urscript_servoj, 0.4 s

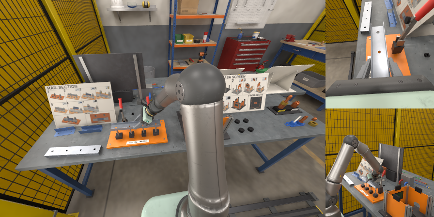R joints -10 22 -1 116 62 52 57, 485 236 131, 2 71 -71, 100 -2 0, 46. Torso joints 460. Base. Camera 15 139 659, 74 -10 -67, -14 -99 0
servoj([-0.1829, 0.3834, -0.0093, 2.0173, 1.0780, 0.9114, 0.9917])
rq_move(149)
set_torso([0.460])
set_base([0.000, 0.000, 0.0000])

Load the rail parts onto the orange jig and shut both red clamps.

servoj([-0.1825, 0.4053, -0.0040, 2.0182, 1.0908, 0.9022, 0.9771])
rq_move(172)
set_base([0.000, 0.000, -0.0001])
